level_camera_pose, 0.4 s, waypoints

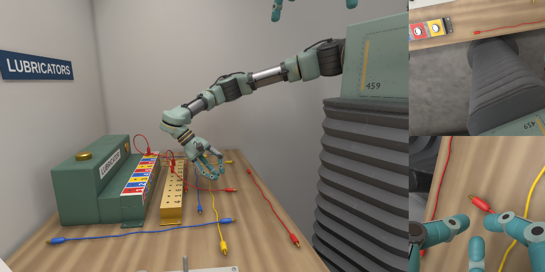R 36 318 764, 63 76 -13, -75 65 16, 18, tips 0 -17 146, 15 8 146, -15 9 145. L 195 -134 489, 0 100 0, -41 0 91, 142, tips 0 82 147, 71 -41 147, -71 -41 147. Base. Camera 384, -1 23 97, 100 3 0
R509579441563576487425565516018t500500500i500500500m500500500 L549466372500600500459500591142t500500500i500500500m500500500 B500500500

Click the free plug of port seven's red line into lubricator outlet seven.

R518589439564576494424565508023t500498501i502502501m498501501
